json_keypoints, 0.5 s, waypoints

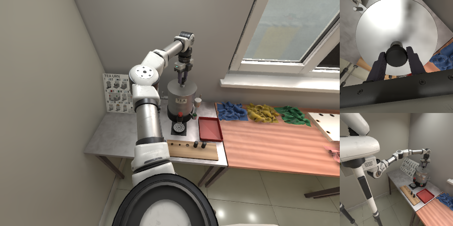R 899 -138 317, 0 0 -100, 65 -76 0, 40. Base. Camera 248 -7 744, 67 -5 -74, -8 -100 0
{"arm": {"points": [898.3, -138.2, 436.9, 879.4, -115.1, 316.8, 918.3, -161.0, 316.9]}, "base": [0.0, 0.0, 0.000]}

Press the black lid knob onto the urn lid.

{"arm": {"points": [898.8, -138.3, 424.9, 882.5, -118.9, 304.9, 915.2, -157.2, 304.8]}, "base": [-0.1, 0.3, 0.000]}
